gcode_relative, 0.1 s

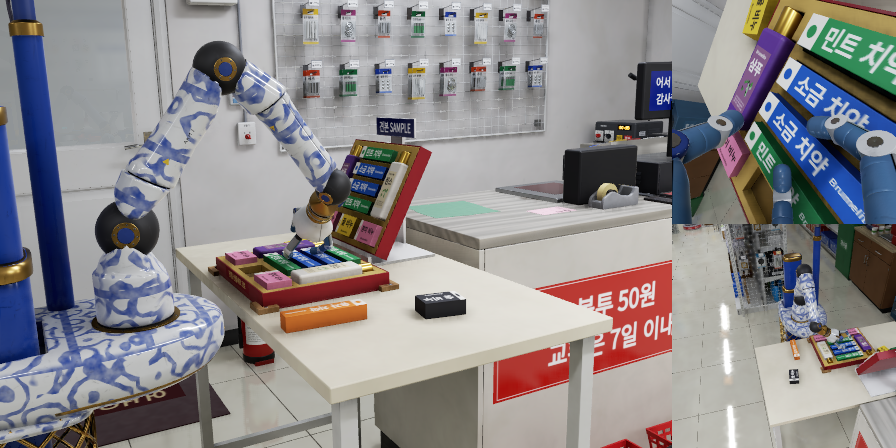R 468 157 81, 2 77 -64, -2 -64 -77, 59, tips 0 -48 146, 29 15 147, -29 15 147. Base. Camera -122 -1211 436, 44 88 -20, 89 -45 -3

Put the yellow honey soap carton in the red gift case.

G91 G1 X2.2 Y5.1 Z11.8 A-0.7 B-2.2 C0.0 S79.0
M100 (thumb) 0.0 2.3 0.1
